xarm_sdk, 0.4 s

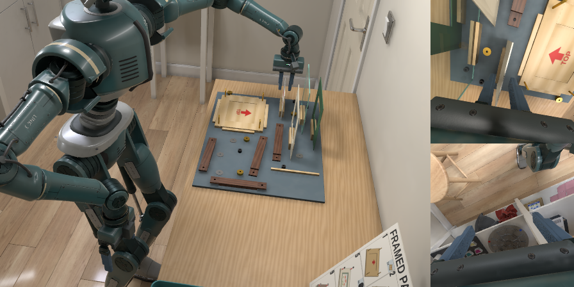R 222 -352 16, 0 -1 -100, 1 100 -1, 110. L 475 496 118, 0 -1 -100, -98 -19 0, 26. Base. Camera 693 -1023 1003, -24 75 -61, 94 33 4
right.set_servo_cartesian([222.2, -352.5, 15.8, -179.6, 0.0, 179.6])
right.set_gripper_position(850)
left.set_servo_cartesian([474.5, 495.9, 117.8, -180.0, -0.5, -79.0])
left.set_gripper_position(198)
base.move(0.0, 0.0, 0.0)

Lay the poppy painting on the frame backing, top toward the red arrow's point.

right.set_servo_cartesian([222.5, -352.3, 15.8, -179.6, 0.0, 179.6])
left.set_servo_cartesian([474.6, 495.8, 118.0, -180.0, 0.0, -79.0])
left.set_gripper_position(0)
base.move(-0.2, 0.1, 0.0)
